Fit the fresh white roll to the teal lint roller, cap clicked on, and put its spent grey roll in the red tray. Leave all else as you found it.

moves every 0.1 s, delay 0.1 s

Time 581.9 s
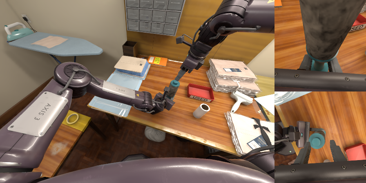C551 R559585342483598511555500583046e611506270 L561633344560550562572500430032e454553302

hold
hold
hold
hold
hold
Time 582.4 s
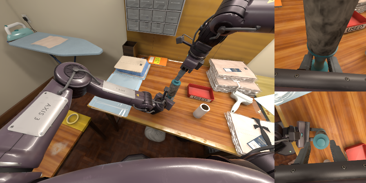C551 R559585342483598511555500583046e611506270 L561633344560550562572500430032e454553302

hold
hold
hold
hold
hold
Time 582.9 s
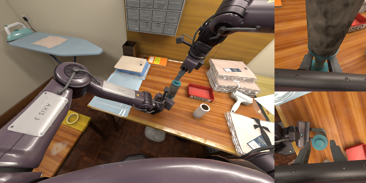C551 R559585342483598511555500583046e611506270 L561633344560550562572500430032e454553302

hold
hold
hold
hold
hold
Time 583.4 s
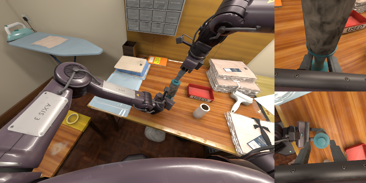C551 R559585342483598511555500583046e611506270 L561633344560550562572500430032e454553302

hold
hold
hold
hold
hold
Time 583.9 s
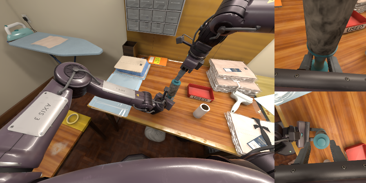C551 R559585342483598511555500583046e611506270 L561633344560550562572500430032e454553302

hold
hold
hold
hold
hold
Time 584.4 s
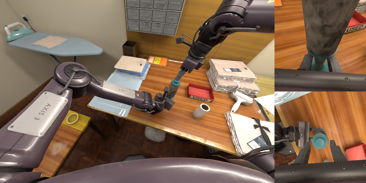C551 R559585342483598511555500583046e611506270 L561633344560550562572500430032e454553302

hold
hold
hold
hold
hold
